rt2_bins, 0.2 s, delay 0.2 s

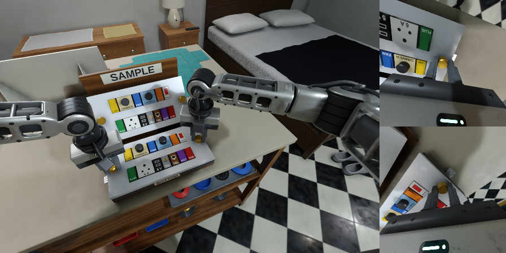R 458 -89 60, 0 0 -100, -28 -96 0, 24. L 387 181 57, 0 0 -100, -32 95 0, 24. Base. Head -8 48. Camera 118 -11 506, 66 -9 -75, -14 -99 0

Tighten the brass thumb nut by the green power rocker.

0 128 128 128 128 128 106 255 128 128 128 128 128 108 255 128 128 128 128 128
